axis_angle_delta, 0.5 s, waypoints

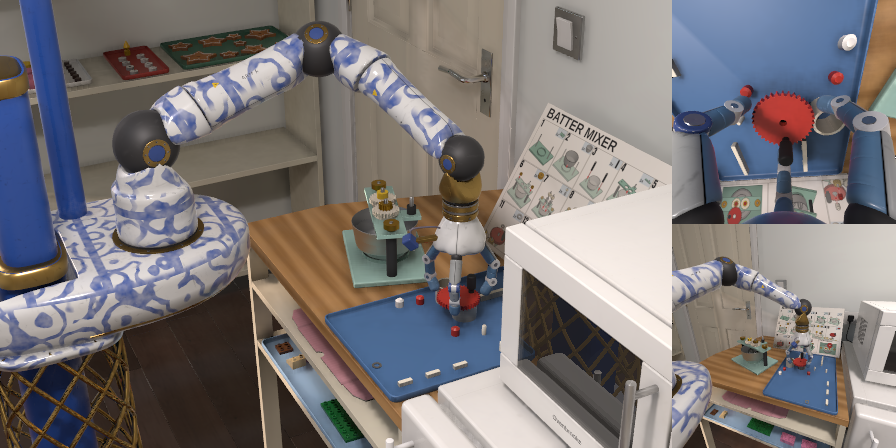R 505 -278 853, -1 -1 -100, 60 80 -2, 83, tips 0 -49 147, 43 25 147, -43 25 147. Base. Camera -266 -1564 1753, 35 82 -45, 91 -41 -4

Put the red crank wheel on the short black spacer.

position: 0.0 0.0 0.0; gripper: 6.6; thumb: 0.0 1.0 0.0; index: -0.8 -0.5 0.0; middle: 0.8 -0.4 0.0
base: 0.0 0.0 0.0
